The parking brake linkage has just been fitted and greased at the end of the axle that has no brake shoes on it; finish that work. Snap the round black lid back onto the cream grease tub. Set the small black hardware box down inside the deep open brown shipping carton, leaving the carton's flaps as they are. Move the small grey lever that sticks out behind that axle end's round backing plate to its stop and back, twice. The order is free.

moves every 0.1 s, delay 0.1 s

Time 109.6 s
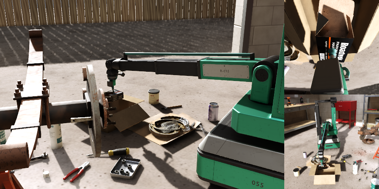C520 R449686762500600500412500548000e468634745

R498518491
R498531491
R499541494
R499548496
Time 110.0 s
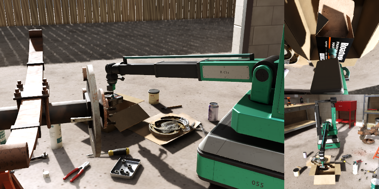C520 R449695759500600500412500548000e468640743

R499548499
R500544500
R500537500
R500526500
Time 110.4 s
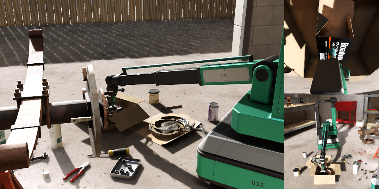C520 R449714758500600500412500548000e467658743

R500518500
R500509500
R500507500
hold
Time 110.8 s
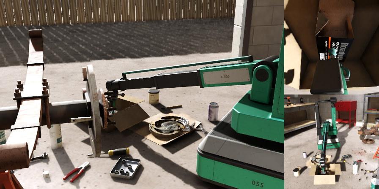C520 R449721758500600500412500548000e467666743

hold
R500501500500500500530
hold
hold
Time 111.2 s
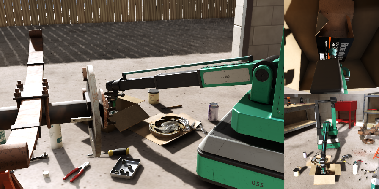C520 R449721758500600500412500548000e467666743

hold
hold
hold
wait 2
R500490500
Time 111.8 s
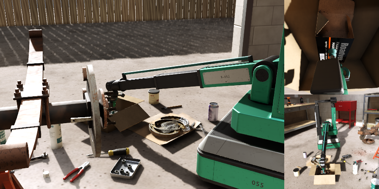C520 R449721758500600500412500548040e467666743

R500477500
R500462500
R500454500
R500449500
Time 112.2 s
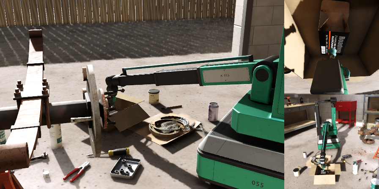C520 R449711758500600500412500548040e467658743

R500447500
R500450500
R500453500
R500463500
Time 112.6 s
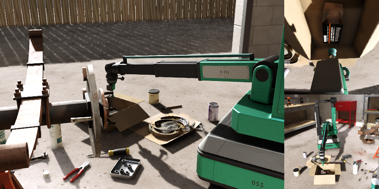C520 R449690758500600500412500548040e467639742

R500474500
R500487500
hold
hold
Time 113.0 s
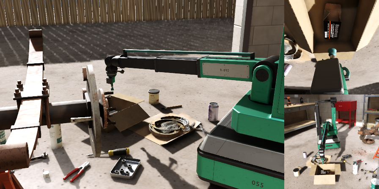C520 R449680758500600500412500548040e468629742

hold
hold
hold
hold
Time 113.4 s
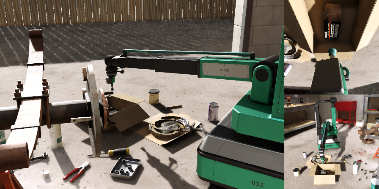C520 R449680758500600500412500548040e468629742

hold
hold
hold
hold
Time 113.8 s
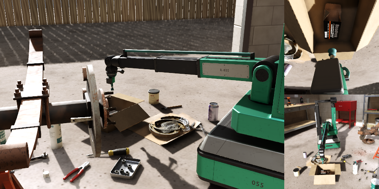C520 R449680758500600500412500548040e468629742

done
